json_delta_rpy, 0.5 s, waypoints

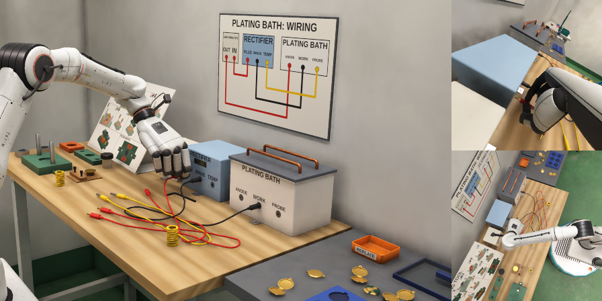R 676 156 837, 20 2 -98, 4 -100 -1, 0, tips 24 54 154, 26 79 156, 9 64 90, -14 61 80, -32 60 72. Base. Camera -134 -1063 1323, 61 75 -26, 78 -63 2

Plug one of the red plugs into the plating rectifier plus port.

{"arm": {"position": {"x": 12.9, "y": 0.0, "z": -0.2}, "rotation": {"roll": 0.0, "pitch": -0.1, "yaw": 0.0}, "thumb": {"thumb_x": 5.1, "thumb_y": 23.1, "thumb_z": -13.1}, "index": {"index_x": 4.5, "index_y": -21.0, "index_z": -13.9}, "middle": {"middle_x": 0.0, "middle_y": 0.0, "middle_z": -0.1}, "ring": {"ring_x": -0.1, "ring_y": 0.1, "ring_z": -0.3}, "little": {"little_x": 0.5, "little_y": 0.1, "little_z": 0.0}}, "base": {"forward": 0.1, "left": 0.0, "turn_left": 0.0}}
